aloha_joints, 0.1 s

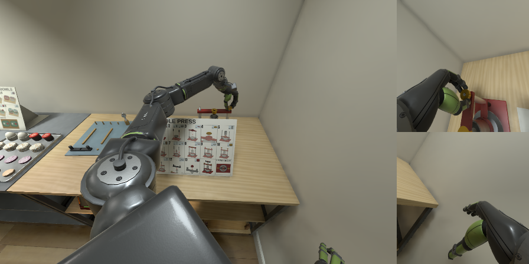R joints 26 47 -90 129 -47 -86 96, 368 -135 71, 58 0 -81, 81 -2 58, 96, tips 15 -12 123, 21 106 124, 4 106 125, -13 107 122, -28 104 102. L joints 78 57 -66 60 82 -61 -6, 621 465 241, 1 -1 -100, -99 11 -1, 21, tips 16 -29 124, 24 -65 125, 6 -66 125, -10 -42 56, -22 -41 51. Torso joints 450. Base. Head 51 43. Camera 74 66 646, 46 57 -68, 78 -63 0
[1.362, 1.002, -1.161, 1.055, 1.426, -1.061, -0.106, 0.22, 0.016, -0.029, 0.124, 0.024, -0.065, 0.125, 0.006, -0.066, 0.125, -0.010, -0.042, 0.056, -0.022, -0.041, 0.051, 0.462, 0.814, -1.575, 2.258, -0.815, -1.496, 1.676, 1.00, 0.015, -0.012, 0.123, 0.021, 0.106, 0.124, 0.004, 0.106, 0.125, -0.013, 0.107, 0.122, -0.028, 0.104, 0.102, 0.450, 0.000, 0.000, 0.000, 0.895, 0.742]

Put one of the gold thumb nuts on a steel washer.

[1.359, 0.945, -1.097, 0.881, 1.599, -1.138, -0.519, 0.26, 0.016, -0.026, 0.124, 0.024, -0.068, 0.125, 0.006, -0.069, 0.125, -0.010, -0.042, 0.056, -0.021, -0.041, 0.051, 0.461, 0.813, -1.575, 2.259, -0.815, -1.497, 1.675, 1.00, 0.015, -0.012, 0.123, 0.021, 0.106, 0.124, 0.004, 0.106, 0.125, -0.013, 0.107, 0.122, -0.028, 0.104, 0.102, 0.450, 0.000, 0.000, 0.000, 0.892, 0.741]
